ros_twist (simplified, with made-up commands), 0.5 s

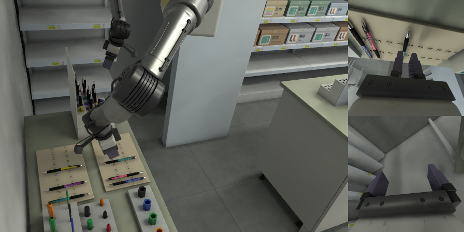R 303 -220 143, 31 -4 -95, 13 99 0, 94. L 268 331 59, -30 -9 -95, 25 -97 1, 17. Base. Camera 249 1186 871, -17 -79 -59, -98 12 12

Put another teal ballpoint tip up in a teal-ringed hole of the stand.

right_twist: {linear: {x: 0.000, y: 0.000, z: 0.000}, angular: {x: 0.00, y: 0.00, z: 0.00}}
right_gripper: {position: 0.094}
left_twist: {linear: {x: 0.000, y: 0.005, z: -0.007}, angular: {x: 0.00, y: 0.04, z: 0.00}}
left_gripper: {position: 0.017}
cmd_vel: {linear: {x: 0.000, y: 0.000}, angular: {z: 0.000}}
